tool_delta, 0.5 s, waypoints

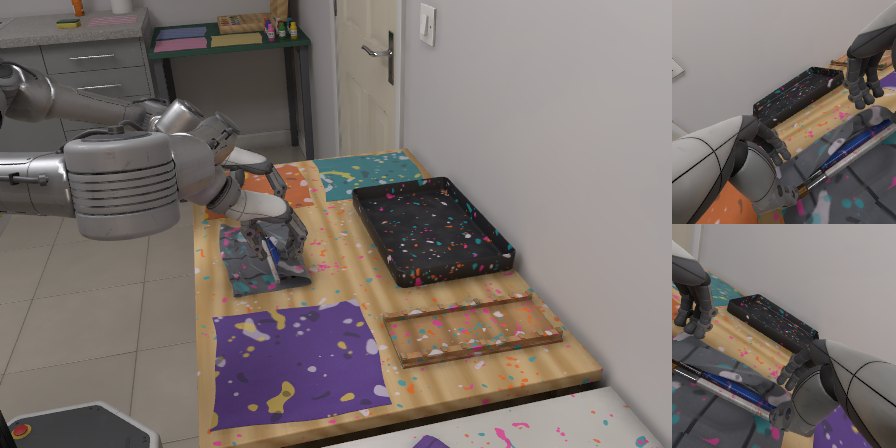R -133 563 909, 8 99 11, 97 -10 22, 35, tips 14 25 134, 25 76 135, 6 77 135, -12 77 131. L -178 565 1072, 12 99 -6, -97 10 -22, 37, tips 14 -24 134, 25 -78 135, 7 -78 135, -11 -78 131. Base. Camera 1427, -2 49 87, 100 4 0

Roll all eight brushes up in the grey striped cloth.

R501504500502501500504t500498500i500502500m500502500r500502500 L501497500498501500502t500501500i500499500m500499500r500500500 B500500500
